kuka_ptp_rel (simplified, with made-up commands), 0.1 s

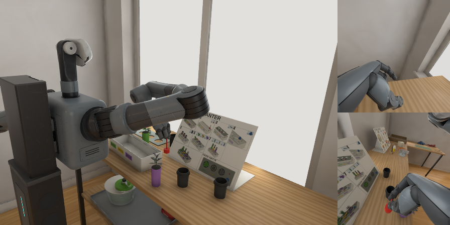R joints 93 82 -75 138 -91 115 4, 367 -220 202, 41 2 -91, -25 -96 -13, 0, tips 16 35 124, 24 51 125, 6 44 70, -13 41 62. L joints -52 50 27 135 10 -52 128, 392 548 106, 74 -9 -67, -7 -100 5, 29, tips 17 -15 123, 26 -77 125, 6 -44 75, -13 -40 67. Torso joints 576. Camera -349 -885 616, 71 65 -29, 68 -73 3

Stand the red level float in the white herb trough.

R: PTP_REL {A1 3.98, A2 -4.70, A3 -3.52, A4 -1.82, A5 0.56, A6 -2.17, A7 0.78}
R: GRIP(0.5)
L: GRIP(29.1)
